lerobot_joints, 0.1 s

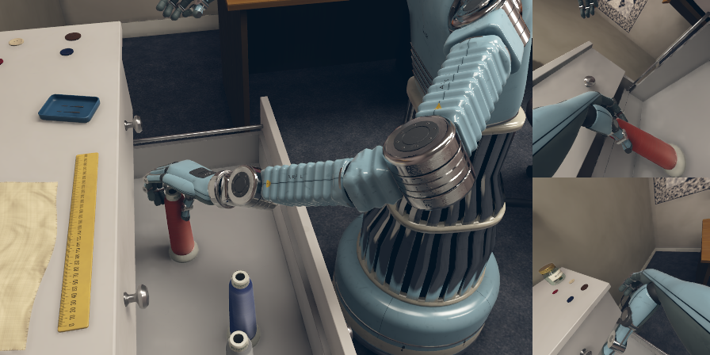R joints 115 56 -80 122 -124 97 -1, 606 -44 436, 58 59 -56, 53 -80 -30, 108, tips 16 23 126, 25 155 127, 7 155 127, -11 156 122, -28 156 103. L joints 66 74 -80 95 36 0 27, 642 193 146, 32 5 -95, -62 76 -17, 39, tips 16 -61 127, 25 -116 128, 6 -116 128, -11 -113 122, -27 -116 106. Torso joints 244. Camera 535 927 887, -7 -73 -68, -100 10 0
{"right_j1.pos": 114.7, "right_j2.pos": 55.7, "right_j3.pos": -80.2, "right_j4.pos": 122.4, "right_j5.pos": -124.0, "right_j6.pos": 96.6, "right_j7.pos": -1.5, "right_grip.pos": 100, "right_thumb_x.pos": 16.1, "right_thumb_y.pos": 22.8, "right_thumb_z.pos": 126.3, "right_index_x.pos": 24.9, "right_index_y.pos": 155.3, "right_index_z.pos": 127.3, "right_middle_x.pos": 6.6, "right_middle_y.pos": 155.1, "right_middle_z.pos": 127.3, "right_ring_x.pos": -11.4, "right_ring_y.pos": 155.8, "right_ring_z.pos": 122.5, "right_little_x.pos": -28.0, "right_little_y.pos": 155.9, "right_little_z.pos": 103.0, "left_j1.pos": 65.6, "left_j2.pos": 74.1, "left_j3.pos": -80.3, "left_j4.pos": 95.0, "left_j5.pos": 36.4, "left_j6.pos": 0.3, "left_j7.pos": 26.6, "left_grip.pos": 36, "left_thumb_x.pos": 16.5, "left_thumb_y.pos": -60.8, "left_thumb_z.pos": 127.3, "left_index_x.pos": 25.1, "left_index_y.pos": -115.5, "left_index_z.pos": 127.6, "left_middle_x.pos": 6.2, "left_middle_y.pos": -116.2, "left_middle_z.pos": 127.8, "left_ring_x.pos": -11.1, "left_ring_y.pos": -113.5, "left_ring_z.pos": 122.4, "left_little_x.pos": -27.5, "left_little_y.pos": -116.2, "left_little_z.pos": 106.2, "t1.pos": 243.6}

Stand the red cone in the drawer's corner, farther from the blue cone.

{"right_j1.pos": 114.7, "right_j2.pos": 55.7, "right_j3.pos": -80.2, "right_j4.pos": 122.4, "right_j5.pos": -124.0, "right_j6.pos": 96.6, "right_j7.pos": -1.4, "right_grip.pos": 100, "right_thumb_x.pos": 16.1, "right_thumb_y.pos": 22.8, "right_thumb_z.pos": 126.3, "right_index_x.pos": 24.9, "right_index_y.pos": 155.3, "right_index_z.pos": 127.3, "right_middle_x.pos": 6.6, "right_middle_y.pos": 155.1, "right_middle_z.pos": 127.3, "right_ring_x.pos": -11.4, "right_ring_y.pos": 155.8, "right_ring_z.pos": 122.5, "right_little_x.pos": -28.0, "right_little_y.pos": 155.9, "right_little_z.pos": 103.0, "left_j1.pos": 65.7, "left_j2.pos": 74.2, "left_j3.pos": -80.3, "left_j4.pos": 95.0, "left_j5.pos": 36.4, "left_j6.pos": 0.3, "left_j7.pos": 26.6, "left_grip.pos": 24, "left_thumb_x.pos": 16.5, "left_thumb_y.pos": -63.8, "left_thumb_z.pos": 127.3, "left_index_x.pos": 24.1, "left_index_y.pos": -116.5, "left_index_z.pos": 126.7, "left_middle_x.pos": 6.2, "left_middle_y.pos": -118.2, "left_middle_z.pos": 126.8, "left_ring_x.pos": -11.1, "left_ring_y.pos": -115.8, "left_ring_z.pos": 122.4, "left_little_x.pos": -27.5, "left_little_y.pos": -118.5, "left_little_z.pos": 106.2, "t1.pos": 243.7}
